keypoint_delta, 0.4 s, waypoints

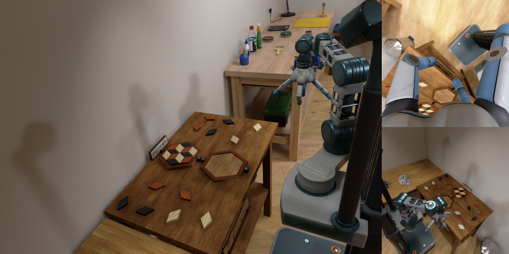R 430 687 1187, 0 100 0, -47 0 -88, 61, tips 0 -40 158, 124 0 138, 0 39 158, -124 0 138. Base. Camera 968, -9 54 84, 99 16 0

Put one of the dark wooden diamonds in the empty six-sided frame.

R499500500502500504498500496t500500500m500501500 B554500501
